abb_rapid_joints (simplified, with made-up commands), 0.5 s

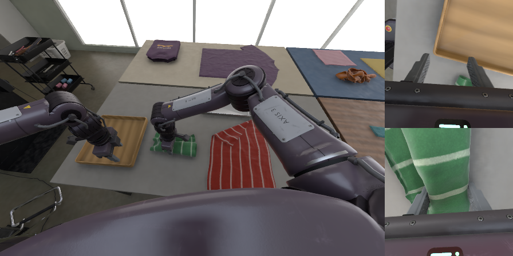R joints 88 -4 -120 76 -61 4 100, 440 59 818, 0 0 -100, -95 31 0, 60. L joints 103 65 -117 118 -75 -2 50, 399 289 923, 0 0 -100, 100 -1 0, 64. Torso joints 761. Base. Head -8 56. Camera 126 -7 1460, 55 -8 -83, -14 -99 0
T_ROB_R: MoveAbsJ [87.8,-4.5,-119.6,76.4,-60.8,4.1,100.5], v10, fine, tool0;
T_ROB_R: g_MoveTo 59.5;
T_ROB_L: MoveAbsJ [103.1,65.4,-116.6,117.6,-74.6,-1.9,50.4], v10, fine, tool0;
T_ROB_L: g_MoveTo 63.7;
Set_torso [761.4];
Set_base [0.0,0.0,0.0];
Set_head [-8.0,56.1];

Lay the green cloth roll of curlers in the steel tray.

T_ROB_R: MoveAbsJ [94.1,3.7,-116.0,85.0,-64.4,6.2,99.2], v150, fine, tool0;
T_ROB_R: g_MoveTo 41.0;
T_ROB_L: MoveAbsJ [103.2,65.3,-116.6,117.7,-74.6,-1.9,50.5], v10, fine, tool0;
Set_base [0.1,0.1,0.0];
